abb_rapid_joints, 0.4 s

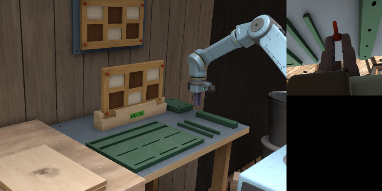R joints 38 60 34 74 -55 70 -17, 642 -216 70, -6 0 -100, 1 -100 0, 11. Torso joints 586. Base. Camera -202 987 511, 67 -68 -28, -70 -71 5
MoveAbsJ [37.6,60.3,34.3,74.1,-55.5,70.2,-16.6], vmax, fine, tool0;
g_MoveTo 10.8;
Set_torso [586.1];
Set_base [0.0,0.0,0.0];

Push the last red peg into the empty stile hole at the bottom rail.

MoveAbsJ [38.0,59.7,37.4,80.8,-58.2,35.3,7.3], vmax, fine, tool0;
g_MoveTo 0.0;
Set_base [0.0,-0.1,0.0];
